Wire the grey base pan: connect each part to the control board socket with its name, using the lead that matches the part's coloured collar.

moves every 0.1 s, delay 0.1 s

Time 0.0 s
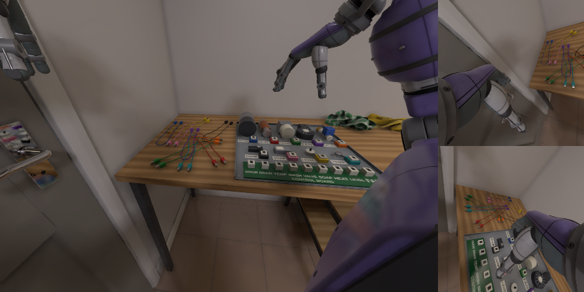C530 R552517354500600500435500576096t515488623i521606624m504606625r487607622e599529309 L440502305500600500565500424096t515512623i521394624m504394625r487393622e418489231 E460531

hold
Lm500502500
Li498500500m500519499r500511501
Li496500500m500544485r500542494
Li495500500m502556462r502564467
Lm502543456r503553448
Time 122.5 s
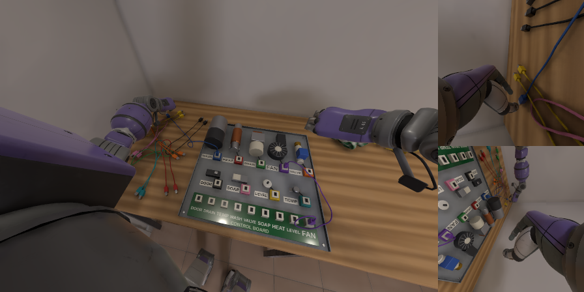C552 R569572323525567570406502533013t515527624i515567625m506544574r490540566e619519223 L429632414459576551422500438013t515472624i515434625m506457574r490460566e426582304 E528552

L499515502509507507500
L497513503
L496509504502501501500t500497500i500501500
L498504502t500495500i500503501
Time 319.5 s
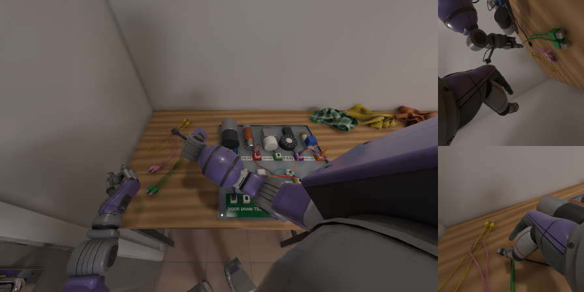C549 R466628373445573540559500581012t515528624i515567626m507544574r490540566e540600290 L420603312435496576424505436013t515473624i515434625m506457574r490460566e438602186 E472550

R497512502500501500500
R494524504500503500500
R491524506
R491517506500502500500
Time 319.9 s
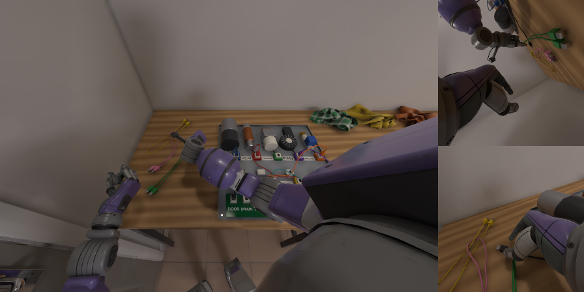C549 R465635374446573542561500579012t515528624i515567626m507544574r490540566e537600289 L420603312435496576424505436013t515473624i515434625m506457574r490460566e438602186 E472550

R493513505
R495510503t500502500i500496500
R498505502t500504500i500494500
Rt500504500i500494500
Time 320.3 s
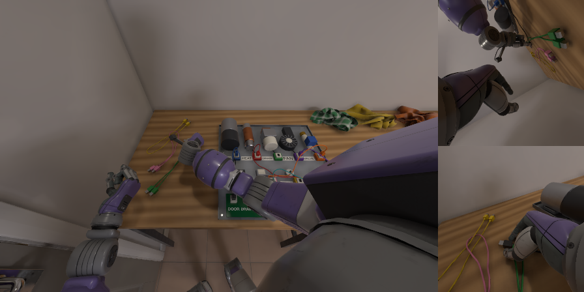C549 R462640376446573542562500578011t515528624i515565626m507544574r490540566e532599290 L420603312435496576424505436013t515473624i515434625m506457574r490460566e438602186 E472550

Rt500504500i501494500
Rt500504500i501493500
Rt499502500i500498499
Rt500505499i501493498m500500499
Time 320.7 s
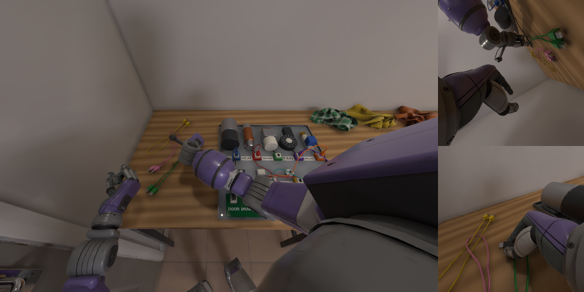C549 R462640376446573542562500578005t516531625i516560627m507544574r490540566e532599290 L420603312435496576424505436013t515473624i515434625m506457574r490460566e438602186 E472550

Rt500510497i502488496m500500497r500501498
Rt500508498i502490498r500500497
Rt500507498i501492498m500500497
Rm500500497r500500497
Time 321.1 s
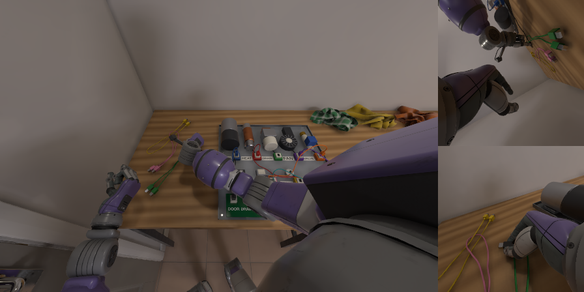C549 R462640376446573542562500578004t516532625i516559626m507544572r490540563e532599290 L420603312435496576424505436013t515473624i515434625m506457574r490460566e438602186 E472550

Rm500500497
Rm500500497r500501498
hold
hold
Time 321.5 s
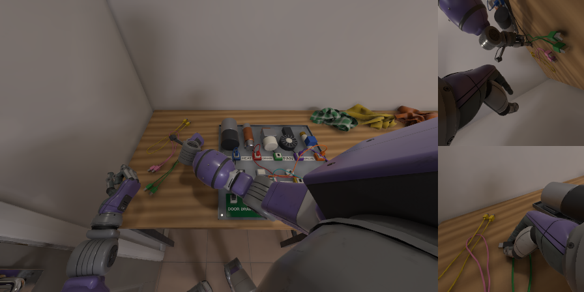C549 R462640376447573542562500578005t516531625i516558626m507544568r490541561e532599290 L420603312435496576424505436013t515473624i515434625m506457574r490460566e438602186 E472550

hold
hold
R500494500
R501487498
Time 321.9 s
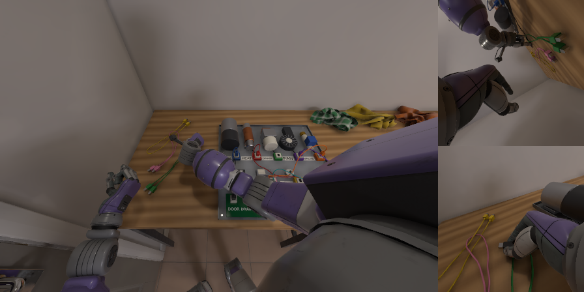C549 R462640376447573542562500578005t516531625i516558626m507544568r490541560e532599290 L420603312435496576424505436013t515473624i515434625m506457574r490460566e438602186 E472550

R503477496
R506471495
R514463502
R522461509501498499500t500508498m500500499r500501499
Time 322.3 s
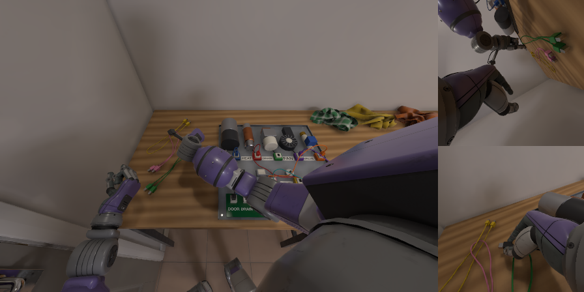C549 R464629374446573542562500578005t516531625i516558626m507544568r490541560e534600290 L420603312435496576424505436013t515473624i515434625m506457574r490460566e438602186 E472550

R529460509507492496500e538496512
R532464502514485493500
R531472495519480490500
R528478491521478488500t500509498i501491497m500500499r500500499
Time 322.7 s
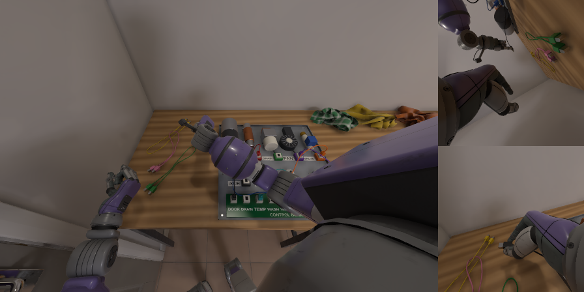C549 R476613376446571544550485585005t516531625i516558626m507544567r490542560e549598293 L420603312436496576424505436013t515473624i515434625m506457574r490460566e438602186 E472550

R525484488522478486500t500510498i501490497m500500498r500500498
R522488486522478485500t500512497i502489496m500500497
R521491485522478485500t500513496i502488496r500501498
R520493485521479485500t500514496i502487495m500501498
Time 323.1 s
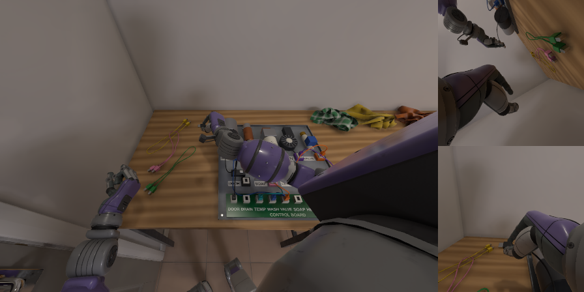C549 R486607371446568549515451586004t516531625i516558626m507544565r490542558e573592292 L420603312436496576424505436013t515473624i515434625m506457574r490460566e438602186 E472550

R518495485521480485500t501514496r500501498
R518496485521480484500m500501499
R517497484521480484500
R517497484521480485500e524489482
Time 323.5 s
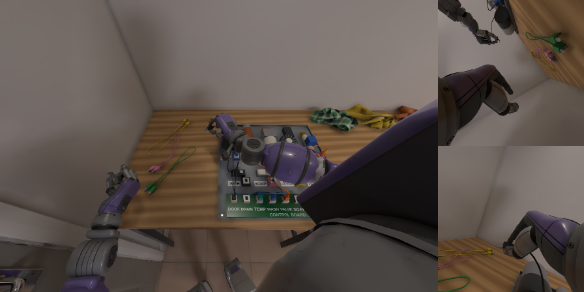C549 R494604365446565553478428566005t516532625i516558626m507545563r490543556e590583290 L420603312436496576424505436013t515473624i515434625m506457574r490460566e438602186 E472550

R514499486518483487500e515498478
R510500489513486490500e504509475
R507499491511488491500e488529462
R510502491512488489500e469546447
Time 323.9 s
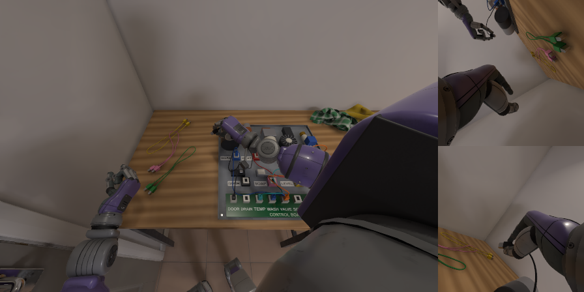C549 R499603360444562555452422539005t516532625i516558626m507545563r490543556e597581282 L420603312435496576424505436013t515473624i515434625m506457574r490460566e437602186 E472550

R515503487517484487500e468539454
R517501482521479486500e482519473
R517500482521477485500e499503493
R516501483521477485500e507495503
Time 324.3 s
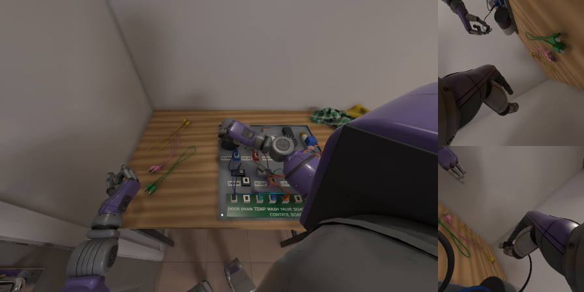C549 R505604354442559556432427506005t516532625i516558626m507545563r490543556e587595265 L420603312435496576424505436013t515473624i515434625m506457574r490460566e438602186 E472550

R515503484519477486500
R514502483519476487500
R515504483518475486500
R515504483517474487500
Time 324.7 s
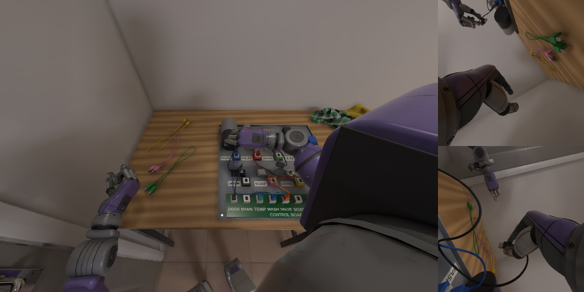C549 R512606346436556552424446464005t516532625i516558626m507545563r490543556e591592266 L420603312435496576424505436013t515473624i515434625m506457574r490460566e438602186 E472550

R516505483517473487500
R515506483516472488500
R515507482515471488500e513479524
R515509482514470488500
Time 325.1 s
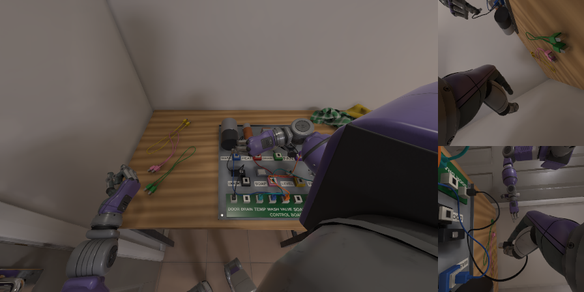C549 R518608338428557539438473426005t516532625i516558626m507545563r490543556e596586273 L420603312435496576424505436013t515473624i515434625m506457574r490460566e438602186 E472550

R515510482512470488500
R515513482510469489500
R515515482508468490500
R514518483505473492500
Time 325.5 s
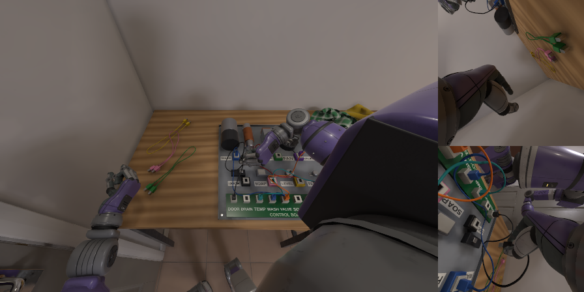C549 R524613330425564517474495404005t516532625i516558626m507545563r490543556e599579282 L420603312435496576424505436013t515473624i515434625m506457574r490460566e438602186 E472550

R513523483503480494500
R510526485501488496500t500512497i502489497m500500499
R506525490500494498500t500508498i501492498
R503519495t500507498i501493498m500499501r500499502
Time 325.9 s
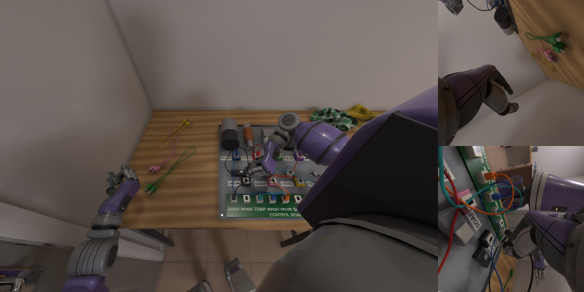C549 R529623322427569500499500400005t516532625i516558626m507545563r490543556e598577286 L420603312435496576424505436013t515473624i515434625m506457574r490460566e438602186 E472550

R501509498m500499503
Rt500508498r500499503
Ri501492498m500500502
hold
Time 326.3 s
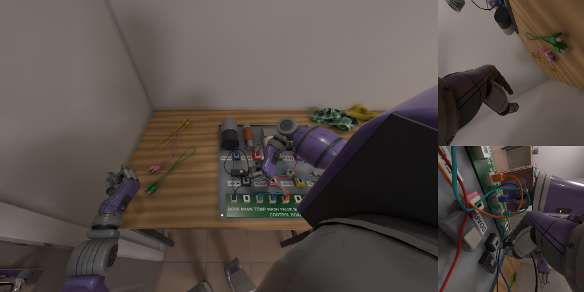C549 R530627321427569500500499400005t516531625i516558626m507544565r490542558e597579285 L420603312435496576424505436013t515473624i515434625m506457574r490460566e438602186 E472550

hold
R501500500494503498500
R501500500488505496500
R501501500490504497500
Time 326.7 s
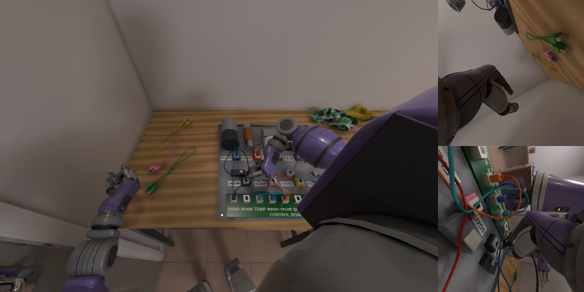C549 R530627321429570498497494400005t516531625i516558626m507544566r490542559e597579286 L420603312435496576424505436013t515473624i515434625m506457574r490460566e438602186 E472550

R500503500
R500504500
R500504500
R500504500500501499500
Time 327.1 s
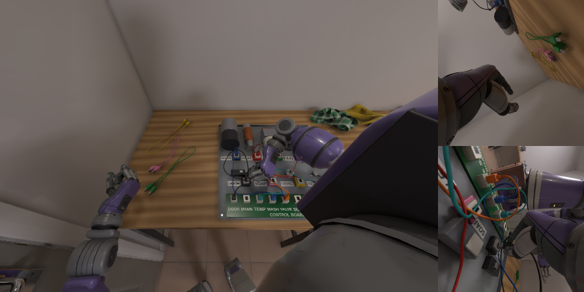C549 R530628321430571495495488401005t516531625i516558626m507544566r490542559e595580287 L420603312435496576424505436013t515473624i515434625m506457574r490460566e438602186 E472550

R500504499500502499500
R500503499
Rt501509498i502490497
Rt502510497i502489496
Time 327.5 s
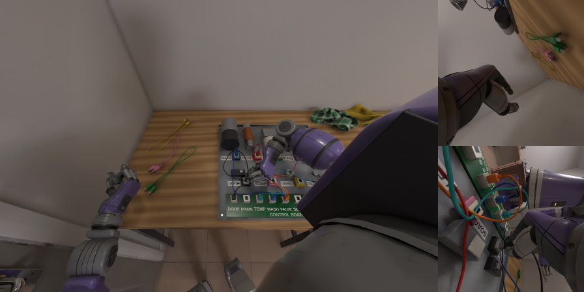C549 R530629321430572496493488401005t514532625i516559626m507544566r490542559e595580286 L420603312435496576424505436013t515473624i515434625m506457574r490460566e438602186 E472550

Rt502511497i502488496m500500499r500500499
Rt502513496i502486495m500500498r500501498
R500498500500499500500t502514496i502485495
R500495501500498500500m500500498r500501498
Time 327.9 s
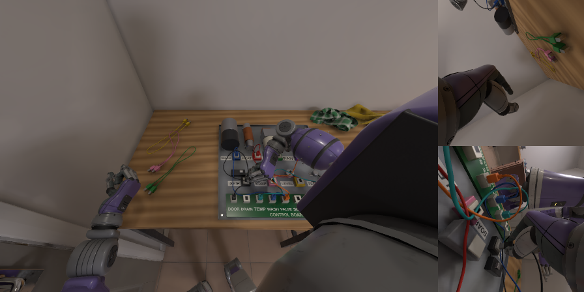C549 R530629321430572496493488401004t514533624i516558626m507545565r490543558e595580286 L420603312435496576424505436013t515473624i515434625m506457574r490460566e438602186 E472550

R500495501t502512497i502487496
R500497500t501508498i501491497
Rt501507498m500500501r500499501
R500500500m500500502r500499502
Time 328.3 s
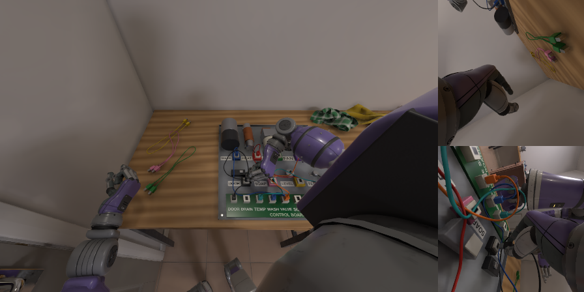C549 R530627321430572495495488401005t514532625i516558626m507545563r490543556e595580287 L420603312435496576424505436013t515473624i515434625m506457574r490460566e438602186 E472550

R500500500499501501500i501492498m499500503
R500500500495503503500r500499502
R500500499492506504500
R500501499494505504500
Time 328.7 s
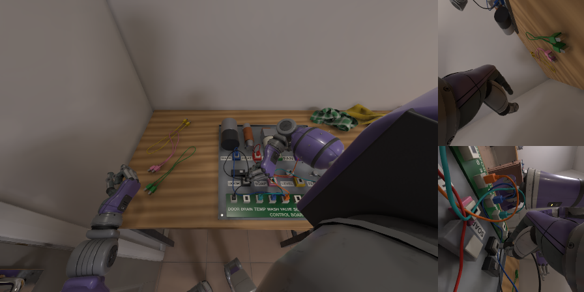C549 R530627321428570494492483402005t515531625i516558626m506545566r490542558e595580287 L420603312435496576424505436013t515473624i515434625m506457574r490460566e438602186 E472550

R500503499
R500504500
R500504500
R500504500500501499500
